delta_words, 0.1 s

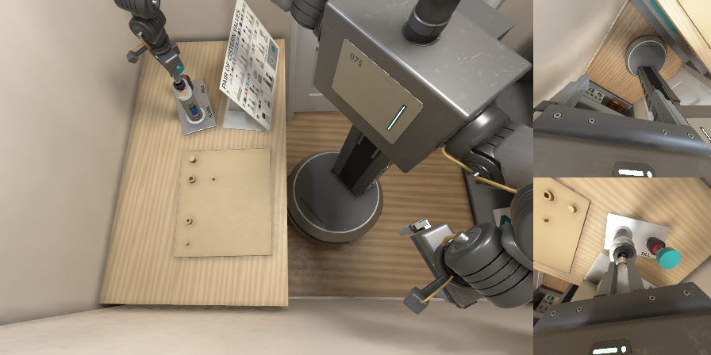R -342 778 636, 0 100 0, -67 0 74, 18. L 264 574 31, 8 99 7, -42 -3 91, 110. Base. Camera 1045, -5 94 33, 100 5 0

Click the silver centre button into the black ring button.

R left 1 down 6 away 1 tipaway 0 close 9 L down 1 near 1 B500500500
